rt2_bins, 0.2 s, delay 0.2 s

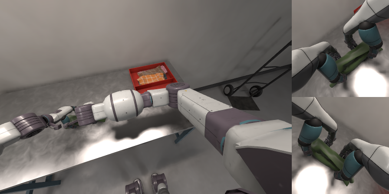R 538 245 32, 0 8 -100, 98 18 1, 61, tips 22 17 153, 30 99 155, 5 99 154. L 539 356 32, -1 -7 -100, -97 22 0, 64, tips 22 -17 153, 30 -100 155, 6 -102 154. Base. Head -14 54. Camera 163 -18 673, 56 -14 -81, -25 -97 0

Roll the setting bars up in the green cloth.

0 128 129 130 128 128 128 167 127 126 128 128 129 128 128 128 128 128 128 130 128 128 128 171 128 127 129 128 130 128 128 130 128 128 128 128 128 128
